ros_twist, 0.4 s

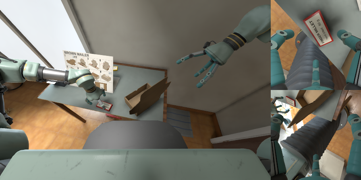R 418 -272 363, -10 54 -84, -58 -72 -39, 142, tips 0 -82 147, 71 41 147, -71 41 147. L 404 247 107, 0 0 -100, 94 -34 0, 103, tips 0 59 146, 52 -30 146, -51 -30 147. Base. Head 0 54. Camera 99 -1 665, 59 0 -81, 0 -100 0

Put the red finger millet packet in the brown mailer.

right_twist: {linear: {x: 0.000, y: 0.000, z: 0.000}, angular: {x: 0.00, y: 0.00, z: 0.00}}
right_gripper: {position: 0.142}
right_thumb: {thumb_x: 0.000, thumb_y: 0.000, thumb_z: 0.000}
right_index: {index_x: 0.000, index_y: 0.000, index_z: 0.000}
right_middle: {middle_x: 0.000, middle_y: 0.000, middle_z: 0.000}
left_twist: {linear: {x: -0.002, y: -0.004, z: -0.069}, angular: {x: 0.00, y: 0.00, z: 0.00}}
left_gripper: {position: 0.103}
left_thumb: {thumb_x: 0.000, thumb_y: 0.000, thumb_z: 0.000}
left_index: {index_x: 0.000, index_y: 0.000, index_z: 0.000}
left_middle: {middle_x: 0.000, middle_y: 0.000, middle_z: 0.000}
cmd_vel: {linear: {x: 0.000, y: 0.000}, angular: {z: 0.000}}
head: {pan: 0.00, tilt: 0.00}
